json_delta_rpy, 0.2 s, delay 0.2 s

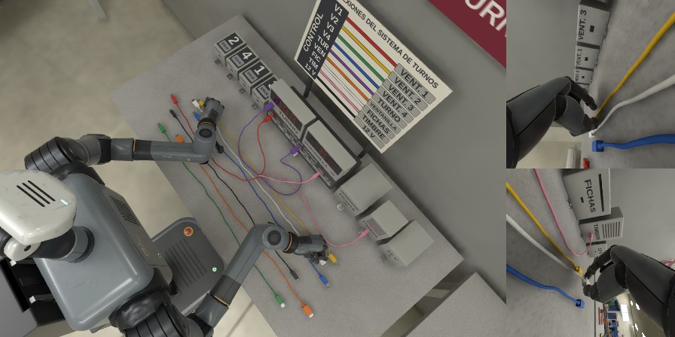R 492 -344 864, -1 -70 -71, 94 -25 23, 2, tips 15 34 123, 25 61 124, 6 45 63, -14 43 57. L 519 341 838, 0 71 -71, -93 -26 -26, 6, tips 16 -31 124, 25 -62 125, 6 -44 75, -13 -41 67. Base. Camera 289 -247 1982, 18 24 -95, 80 -60 0

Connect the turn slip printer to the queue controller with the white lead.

{"right": {"grip": 0.00}, "left": {"grip": 0.00, "thumb": {"thumb_x": 0.2, "thumb_y": -2.3, "thumb_z": 0.1}, "index": {"index_x": -0.3, "index_y": 4.2, "index_z": 0.2}}}
